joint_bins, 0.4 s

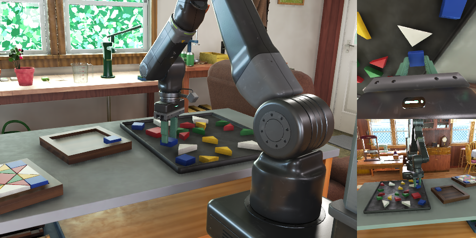R joints -9 45 89 0 46 -21, 561 14 904, 0 0 -100, -50 86 0, 40. Torso joints 496. Base. Camera -445 547 1278, 84 -47 -26, -48 -87 2

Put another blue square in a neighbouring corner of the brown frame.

113 118 117 128 149 156 82 128 128 128 128
